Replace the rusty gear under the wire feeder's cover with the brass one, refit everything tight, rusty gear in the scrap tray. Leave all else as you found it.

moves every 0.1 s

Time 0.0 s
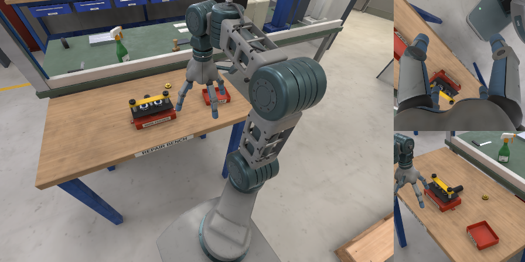C550 R506606375500600500413500451160t500407658i593500658m500593658r407500658e541549314

hold
B504500500
B513500500
B526500500
B539500499
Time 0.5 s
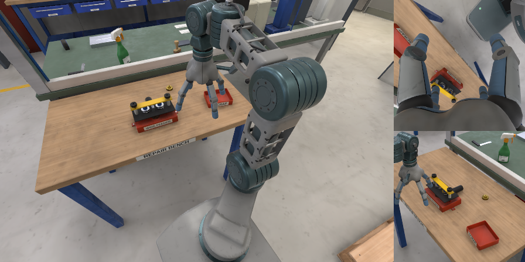C550 R506605376500600500413500451160t500407658i593500658m500593658r407500658e542549312

B549500499
B555500499
B559500499
B561500499
B559500499
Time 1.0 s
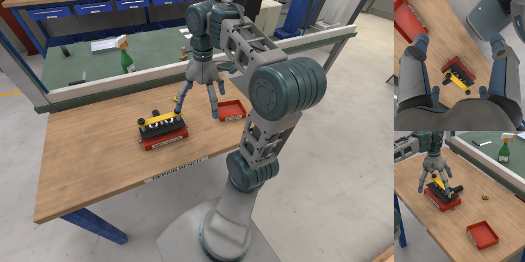C550 R506606375500600500413500451160t500407658i593500658m500593658r407500658e543549311

B554500500
B547500500
B537500500
B525500500
B512500500
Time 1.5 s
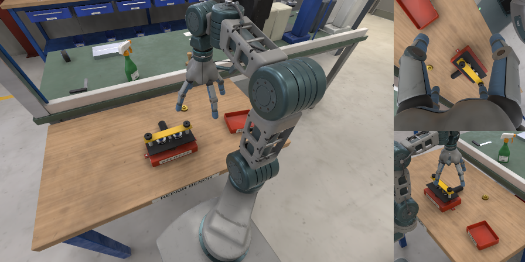C550 R506606375500600500413500451160t500407658i593500658m500593658r407500658e542549313

hold
hold
hold
hold
R496503499500512500500t500508500i492500500m500492500r508500500
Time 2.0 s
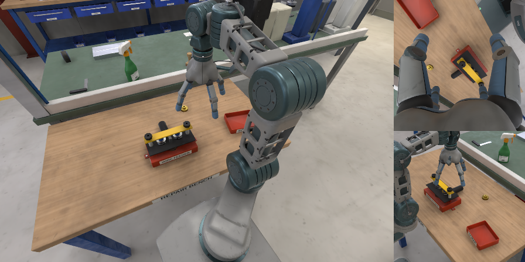C550 R506606375500600500413500451160t500407658i593500658m500593658r407500658e541549314

R493506498500523500500t500512500i488500500m500488500r512500500e502500500
R491508498500528500500t500511500i489500500m500489500r511500500
R488511497500531500500t500511499i490500499m500490499r510500499
R478519496500538500500t500502500i497500500m500497500r503500500
R472524495500540500500t500513501i480500502m500480502r520500502
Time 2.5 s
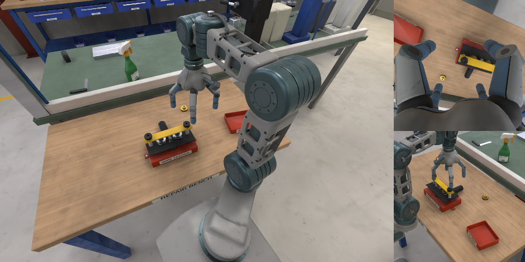C550 R498613374500600500401500511138t500422658i579500658m500579658r421500658e539549314

R476521495500531500500t500501500i498500500m500498500r502500500
R484514496500519500500t500515501i478500501m500478501r522500501
R493507498500508500500t500498499i504500498m500504498r496500498
R498502500
R500500500
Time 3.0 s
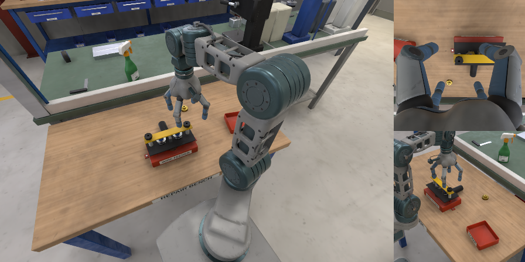C550 R492618372501600500406501535122t500429658i569500658m500569658r431500658e536549316

hold
hold
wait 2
R500501501500520500500t500510500i490500500m500490500r510500500
R500502501500539500500t500512500i487500500m500487500r513500500
R499503501500547500500t500512500i487500500m500487500r513500500
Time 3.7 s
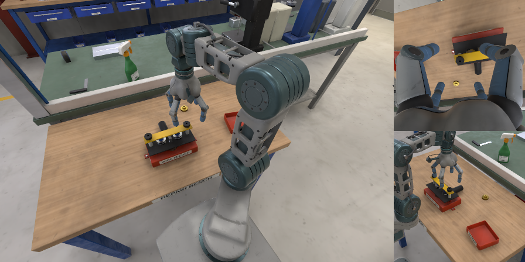C550 R492619373500600500420500559115t500434657i567500657m500567657r433500657e535549315

R499503501500547500500t500512500i488500500m500488500r512500500
R500503501500547500500t500512500i488500500m500488500r512500500e499500500
R500504502500547500500t500512500i488500500m500488500r512500500
R500505502500548500500t500512500i488500500m500488500r512500500
R499506502501548500500t500512500i488500500m500488500r512500500
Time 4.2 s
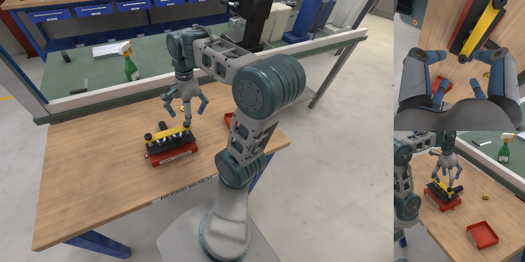C550 R492621373500600499494501600080t500451658i550500657m500550657r450500657e533549315

R498507502501547500500t500512500i488500500m500488500r512500500
R499507502500547500500t500511500i488500500m500488500r512500500
R499508503500547500500t500505500i495500500m500495500r505500500
R499508503500547500500t500504500i495500500m500495500r505500500
R499507502500547500500t500504499i495500499m500495499r505500499e496500501
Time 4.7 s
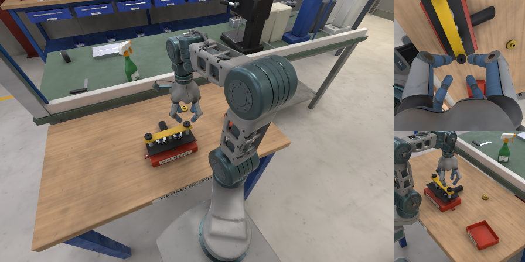C550 R491625375500600500573500568053t500465658i537500657m500537657r463500657e529549315

R499507503500547500500t500511496i484500495m500484495r516500495
R500507503501547500500t500504499i495500499m500495499r505500499
R499506502501547500500t500497501i502500501m500502501r498500501
R499505501500547500500
R500505501500547500500
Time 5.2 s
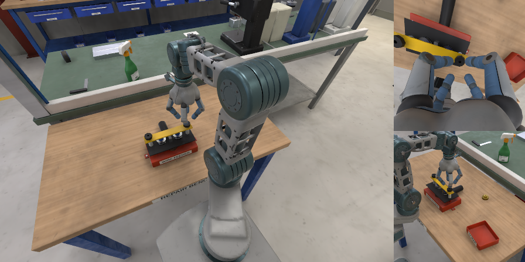C550 R491628376500600500599500488045t500468657i532500657m500532657r468500657e526549315

R500504502500543500500
R499503501500536500500e496500500
R499503501500526500500
R500503501500516500500
R500501501500508500500
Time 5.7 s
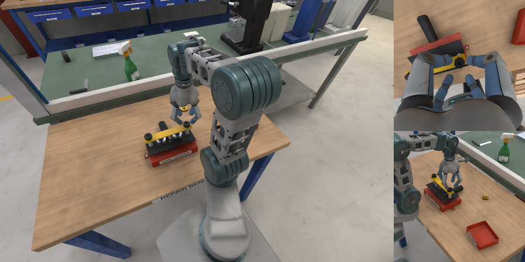C550 R490630377500600500576500435048t500466657i534500657m500534657r466500657e523549314

R500500500
hold
hold
hold
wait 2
R500507499t500503499i496500499m500496499r504500499
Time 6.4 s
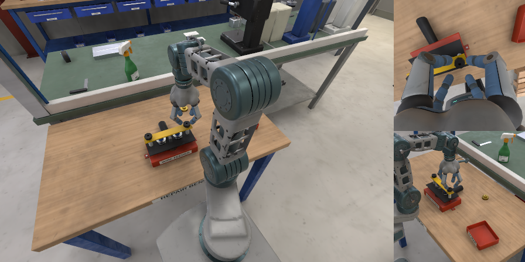C550 R490630377500600500575500434048t500466657i534500657m500534657r466500657e523549314

R500514499t500511496i483500494m500483494r517500494
R501517499t500505499i493500498m500493498r507500498
R501516500t500512495i481500492m500481492r519500492
R500514500t500495502i508500503m500508503r492500503
R500511500t500494503i509500504
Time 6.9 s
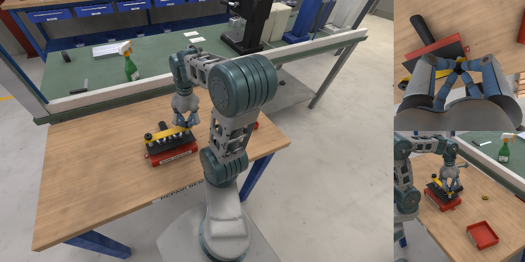C550 R490638377500600500575500434027t500474655i520500653m500520653r480500653e522549316

R500508500t500492504i514500506m500514506r486500506
Rt500502502i506500503m500510505r491500504
Rm500510505
Rt500505500
Rt500506500
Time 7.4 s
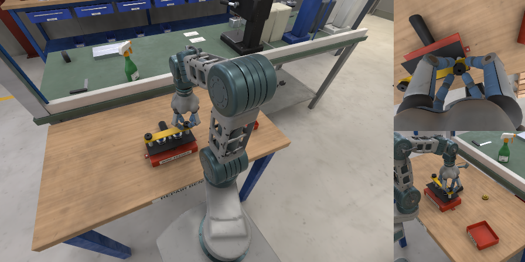C550 R490639377500600500575500434029t500473658i530500658m500521653r469500657e521549317

Rt500506500
Rt500506500
Rt500501499i499500500
Rt500512493i482500492m500493498r518500492
Rt500523486i465500481m500476488r535500481
Rt500530480i457500470m500466477r543500470
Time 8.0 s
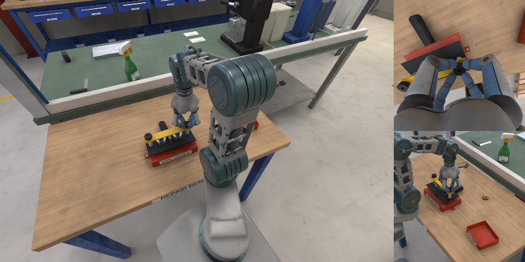C550 R490639377500600500575500434021t500479657i521500654m500520651r478500654e521549317

Ri465500475m500467479r535500476
Rt500529482i466500477m500470482r533500478
Ri466500476m500471482
Rt500529481r533500477
hold
R500505500501495500500
R500505500501488501500
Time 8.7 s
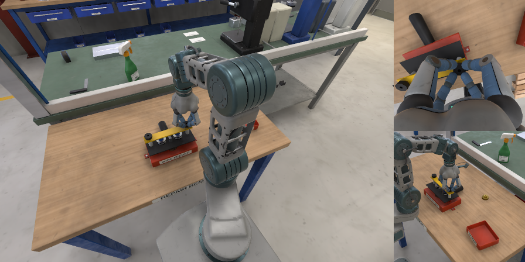C550 R490639377501600500578499437019t500480656i520500654m500518650r479500653e521549317

R500505500500475501500
R500505500500459501500
R500504500500449501500
R500504500500446501500
R500504500500445501500
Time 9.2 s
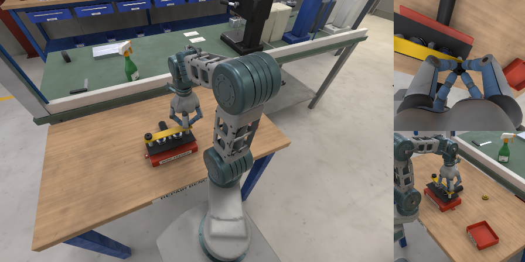C550 R490639377501600500599499512019t500480656i520500654m500518650r479500653e524549318

R500504500500445501500e511500505
R500504500500445501500
R500504500499445501500
R500504500499445501500
R500504500499445501500
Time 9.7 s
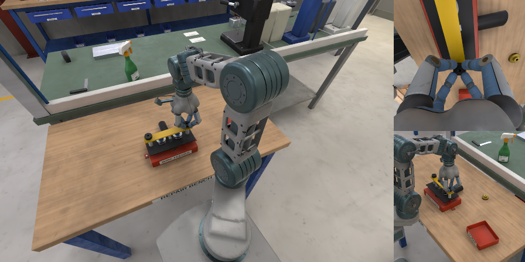C550 R490639376501600501543499590019t500480656i520500654m500518650r479500653e528549320

R500504501499445501500
R500504501499444500500
R500504501499444500500
R500504501498445500500
R500504501498445500500
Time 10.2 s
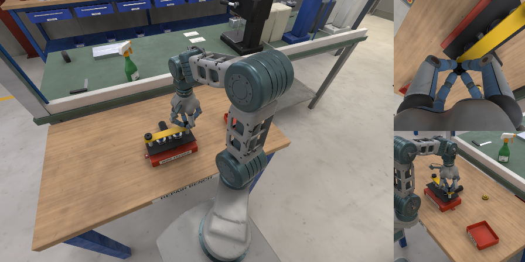C550 R490639377500600501447499585019t500480656i520500654m500518650r479500653e530550321

R500504501499445499500
R500504501499445499500
R499504501499445499500i465500475m500471483r534500476
R499504501499445499500
R499504501499445499500
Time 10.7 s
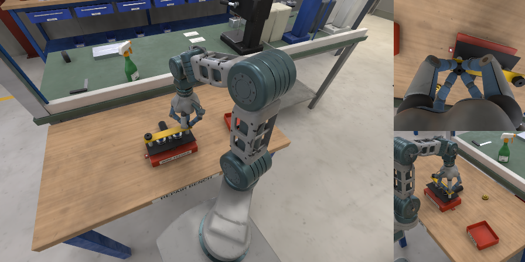C550 R490638377499600500400499501019t500480656i520500654m500518650r479500653e532550322

R499504501499445499500
R499504500500445499500
R499504500500445499500
R499504500501445499500
R499504500501445499500
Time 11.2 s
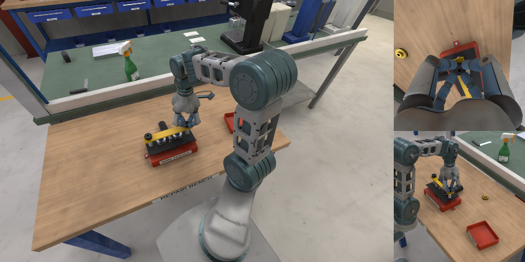C550 R491638376499600500445499417019t500480656i520500654m500518651r480500653e533550323

R499504500501445499500
R499504500501445498500
R499504500501445499500
R499504500501455499500t500516492i481500489m500485493r518500490
R500504500501472500500t500500499i501500500m500500499r500500501
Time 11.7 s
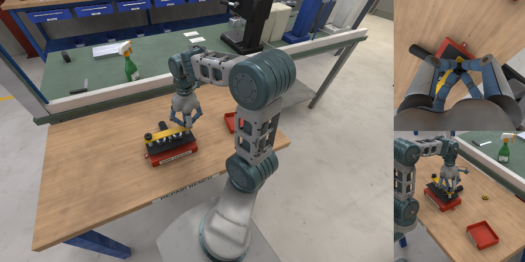C550 R490638377500600499526499403019t500480656i520500654m500518651r479500654e533551323

R500504500501491500500t500498500i502500500m500502500r498500500
R500504500501507500500t500496500i504500500m500504501r496500500
R499504500501524500500m500504501e502501501
R499503500501541500500
R500503500500551500500t500499500m500504502r500500499
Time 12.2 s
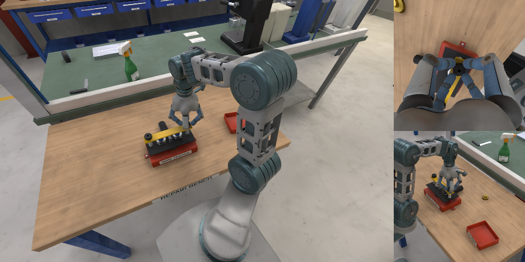C550 R490639376500600500493500400026t500475657i525500654m500520649r475500654e533551324

R499503500500555500500i499500500m500504503r502500500
R499502500500556500500i499500500m500505504
R500502501500556500500m500506504r502500500
R500502501500556500500
R500502501500556499500m500507504
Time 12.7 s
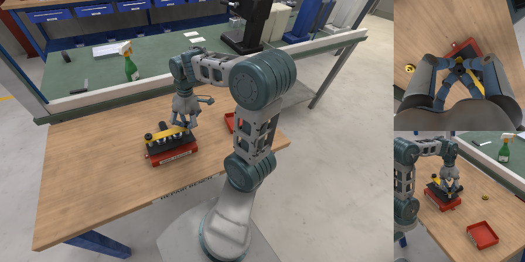C550 R491639376500600500411500454027t500475657i524500654m500521650r476500654e533550323

R500502500500556499500
R499502500500556500500m500507504
R500502500500556500500
R500502500500556500500m500506504
R500501500500556500500m500496499e499501500
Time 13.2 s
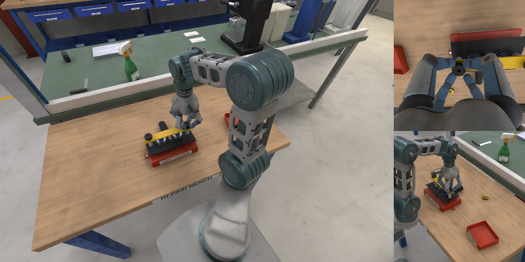C550 R490639376500600500414500552034t500475657i524500654m500527654r477500654e531550322

R500500500500555500500m500491497
R501500500499555500500r501500500
R500500500499555500500
R500500499500555500500m500495498
R500500499500555500500m500494498
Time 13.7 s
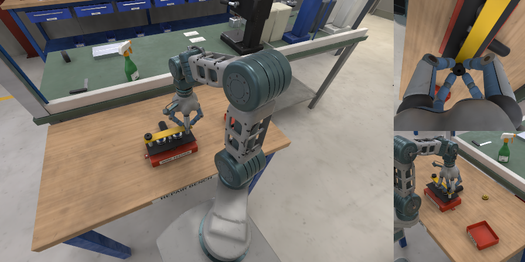C550 R491639376500600500499500600028t500475657i524500654m500522652r477500654e530550321

R500500499500555500500m500493497r502500499
R500500499500555500500m500492497e497499498
R499500499500555500500m500492496
R499500499500555500500m500491496
R499500499500555500500m500491495
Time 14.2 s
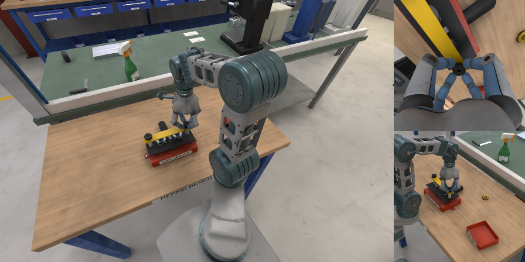C550 R491639376500600500584500554027t500474657i524500654m500521652r477500654e527549319

R499500500500555500500
R498500500500555500500t500499501i506500503m500508505r493500504e495500497
R498500500501555500500t500510496i489500496m500494499r509500497
R498500500501545500500t500522489i472500485m500477488r526500486
R499500500500527500500t500529482i460500473m500463475r539500473
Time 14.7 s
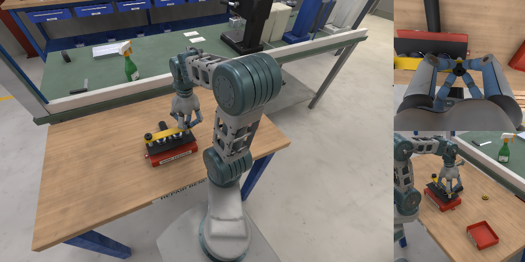C550 R491639376500600500596500471025t500478656i522500654m500522654r478500655e524549317

R499500500500512500500t500526484i464500475m500464475
Rr536500475
Rt500524485
Ri466500475r535500475
hold
R499499500500495500500
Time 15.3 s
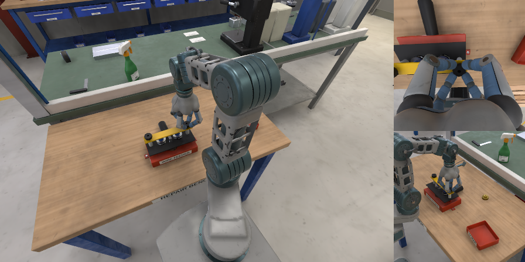C550 R491640376500600500592500461023t500479655i521500654m500521654r479500654e523549317

R499499500500488500500
R499499500500475500500
R500499500500458500500
R500499500500448500500
R500499500500445501500
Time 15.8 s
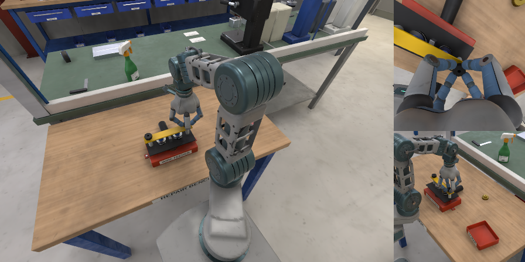C550 R491640376501600500597499525023t500479655i521500654m500521654r478500654e525549318

R500499500500445501500
R500499500500445500500e509500505
R500499500500445500500
R500499500500444500500
R500499500500445500500
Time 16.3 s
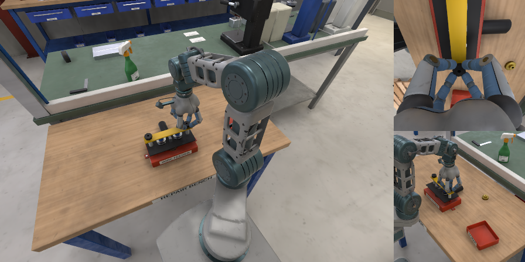C550 R491640376500600501529499596023t500479655i521500654m500521654r478500654e529550320

R500499500499445500500t500524486i466501476m500465474r535501475
R500499500499445500500
R500499500500445500500i466501476r535501475
R500499500500445500500i466501476r535501475
R500499500500445500500i466501476m499465474r535501475
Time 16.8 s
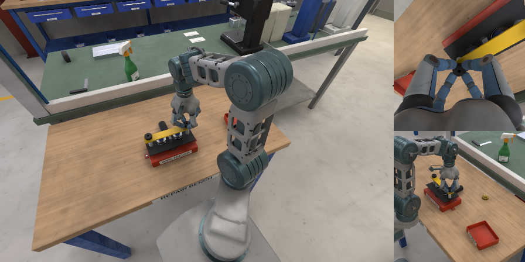C550 R491640376500600500442500582023t500479655i521500654m500521653r478500654e531550321

R500499500500445500500i466501476m499465474r535501475
R500499500500445500500i466502476m499465474r535502475
R500499501500445500500i466502476m499465474r535502475
R500499501500444500500i466502476m499464474r535502475
R500499501500444500500i466502476m499464474r535502475
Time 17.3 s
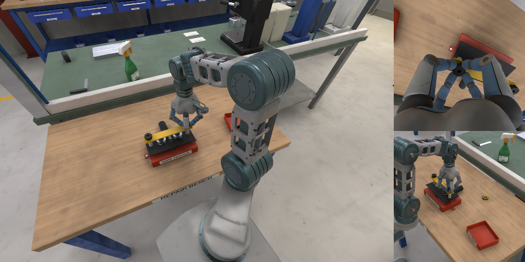C550 R491639376500600500401500483023t500479655i521500654m500521653r479500654e532550322

R500499501500445500500i466502476m499464474r535502475
R500499501500445500500i466502476m499464474r535502475
R500499501500445500500t500523486i466502475m499464473r535502475
R500499500501445500500i466502475m499464473r535502474
R499499500501445500500i466502475m499464473r535502474
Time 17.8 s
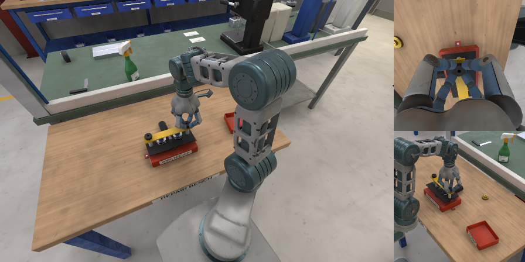C550 R491639376500600500462500407023t500479655i521500654m500521653r479500654e533550323

R499499501500445500500i466502475m499464473r535502474
R499499501500445500500i466502475m499464473r535502475
R499499500500455500500t500512494i481501490m499480489r519501490
R499499500500473500500t500499500i499500500m500499500r499500500
R499499500500492500500t500498500i502500500m500502500r498500500
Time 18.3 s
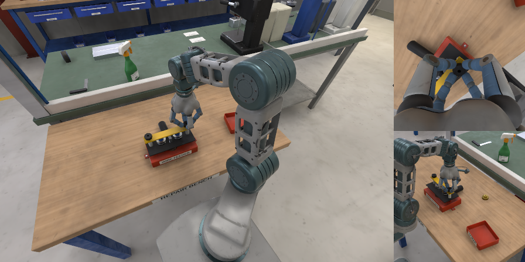C550 R491639376500600499535499406026t500477655i522500655m500522654r477500655e533551323

R499500500501507500500t500497500i503500500m500503500r497500500
R500500500501524500500e503502500
R500500500500541500500
R500500500500552501500r501500500
R499501500500555500500i499500500
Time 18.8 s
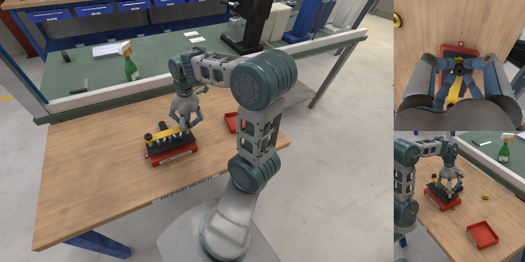C550 R490639376500600500472500404031t500475655i525500655m500525654r475500655e534551323

R500500500500555500500
R500500500500555500500m500498500
R500500500500555500500
R500500500500555500500
R500500500500555500500i499500499m500498499
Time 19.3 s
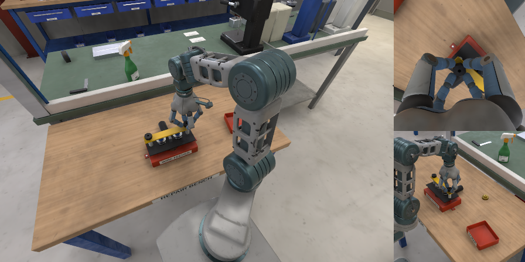C550 R491639376500600500404500473030t500475655i524500655m500524654r476500655e533550322

R500500500500556500500
R500500500500556500500
R500500500500555500500m500498499
R500500500500555501500
R500500500500555501500m500497499e500500500
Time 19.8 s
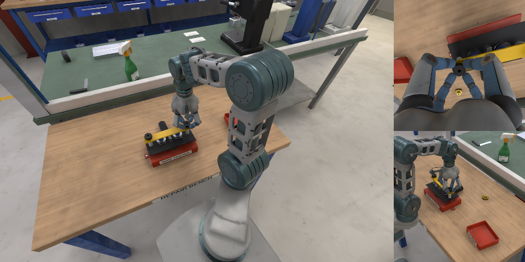C550 R491639376500600500427500568030t500475655i524500654m500524654r476500655e531550321

R500500500500555500500r500500499
R500500500499555500500
R500500500500555500500
R500499500500555500500
R500499500500555500500r501500500
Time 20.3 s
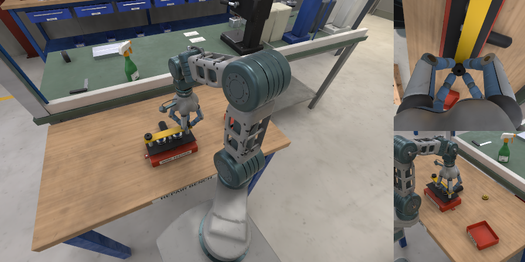C550 R490639376500600500519500598030t500475655i524500654m500523654r475500654e529550321

R500500500500555500500
R500500499500556500500e498500498
R500500499500556500500m500497499
R500499500500555500500m500497498
R499499500500555500500
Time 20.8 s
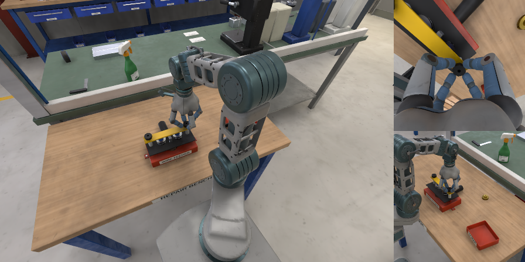C550 R490639376500600500589500545029t500475655i524500654m500523654r475500654e527549319

R500500500501555500500t500500502i507500503m500507503r494500503
R500500500501555500500m500508503
R499500499500545500500t500501502m500507504r494500503
R500500500500527500500t500504500m500504502
R500500500500512500500t500505500m500502501
